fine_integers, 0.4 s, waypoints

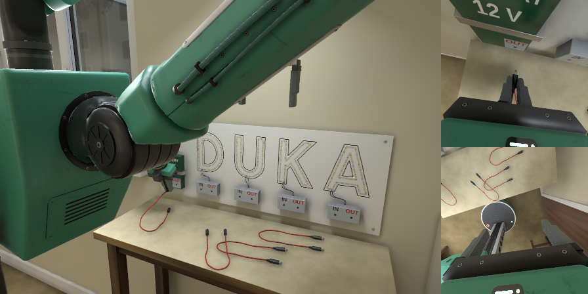R 370 -336 491, 0 0 -100, 0 -100 0, 110. L 581 174 104, 42 6 -91, 15 -99 0, 11. Camera -210 -586 532, 82 52 -23, 54 -84 0
37004,-33627,49123,-31403,-2,17,11000,58080,17365,10381,-30304,-2373,-6672,1105

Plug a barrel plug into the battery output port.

37030,-33706,49049,-31405,-3,16,11000,61232,18368,10123,-30377,-1897,-6699,0
